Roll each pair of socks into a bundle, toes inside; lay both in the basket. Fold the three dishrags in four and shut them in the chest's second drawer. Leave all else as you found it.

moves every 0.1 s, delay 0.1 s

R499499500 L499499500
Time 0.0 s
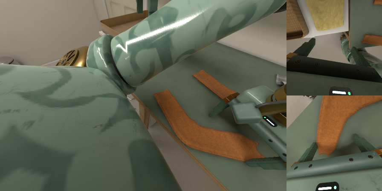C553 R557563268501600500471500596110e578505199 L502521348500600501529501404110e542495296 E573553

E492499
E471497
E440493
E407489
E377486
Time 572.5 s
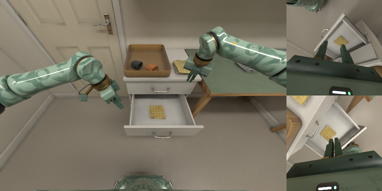C550 R566587353505598517582506443005e610537289 L471592318529596499460513591040e390547287 E500550

L466483497500501516500
L472484497500500512500
L479487496500499509500
L485491497500499507500
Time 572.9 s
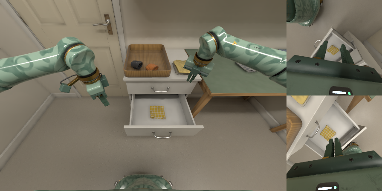C550 R566587353505598517582506443005e610537289 L457585318507600500459503591040e387537286 E500550

L491494498500500505500
hold
hold
hold
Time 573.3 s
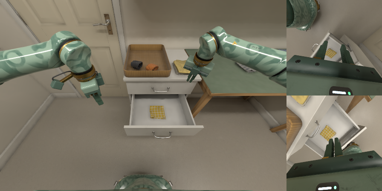C550 R566587353505598517582506443005e610537289 L453582317500600500458500591040e387533286 E500550

B500499500
B501495500
B502489499
B503482499
B503474498
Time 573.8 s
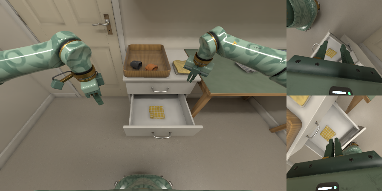C550 R566586353505598517582506443005e611537289 L453582317500600500458500591040e387533286 E500550

B504468498
B505462498
B506456498
B507450497
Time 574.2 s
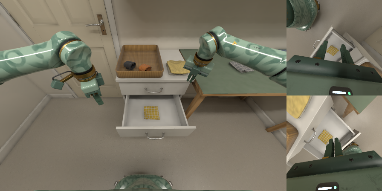C550 R566587353505598517582506443005e610537289 L453582317500600500458500591040e387533286 E500550

B508445496
B509441496
B509436496
B509433496
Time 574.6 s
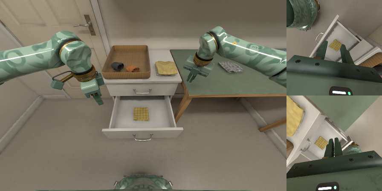C550 R566587353505598517582506443005e611537289 L453582317500600500458500591040e387533286 E500550

B509430496
B510428496
B510427496
B511425495
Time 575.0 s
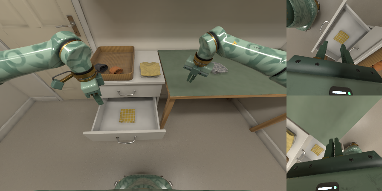C550 R566587353505598517582506443005e610537289 L453582317500600500458500591040e387533286 E500550

B511425495
B510426495
B510427496
B510429496
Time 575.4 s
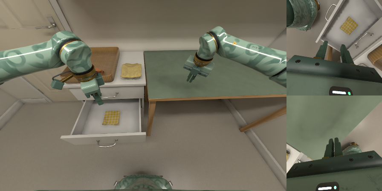C550 R566587353505598517582506443005e610537289 L453582317500600500458500591040e387533286 E500550

B510431496
B509433496
B508437496
B508441496
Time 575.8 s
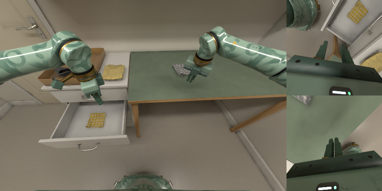C550 R566587353505598517582506443005e610537289 L453582317500600500458500591040e386533286 E500550

B508446497
B507452497
B506457497
L499499499 B505463497
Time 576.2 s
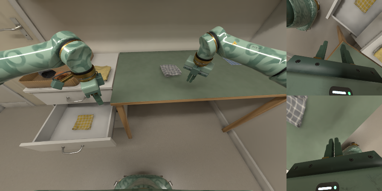C550 R566587353505598517582506443005e610537289 L453582317500600500458500591040e387533286 E500550

B504469498
B503476499
B503483499
B502490499
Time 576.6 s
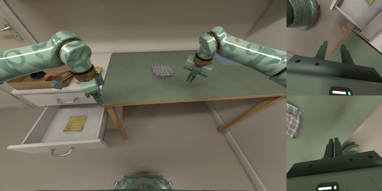C550 R566587353504598517582506443005e610537289 L452582317500600500458500591040e386533286 E500550

hold
B501498500
B503496500
B505493500
